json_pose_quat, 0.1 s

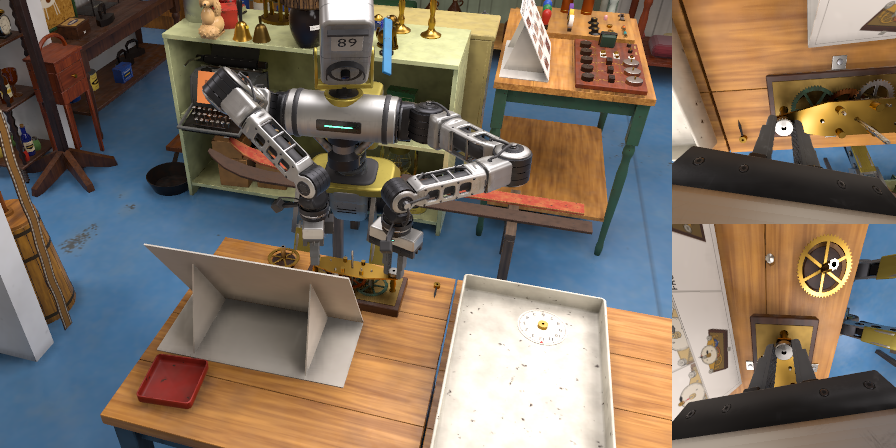R 416 1 90, 0 0 -100, -98 -18 0, 22. L 434 191 90, 0 0 -100, -38 -93 0, 22. Base. Camera 1556 278 1049, -79 -16 -59, -19 98 0
{"right": {"position": [0.416, 0.001, 0.090], "rotation": [0.001, -0.769, 0.639, 0.001], "gripper": 0.022}, "left": {"position": [0.434, 0.191, 0.090], "rotation": [0.000, 0.981, -0.193, -0.001], "gripper": 0.022}, "base": [0.000, 0.000, 0.000]}

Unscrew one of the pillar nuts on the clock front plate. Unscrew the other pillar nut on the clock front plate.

{"right": {"position": [0.415, 0.001, 0.091], "rotation": [0.001, -0.904, 0.428, 0.001], "gripper": 0.000}, "left": {"rotation": [0.001, 0.999, 0.050, -0.001], "gripper": 0.000}}
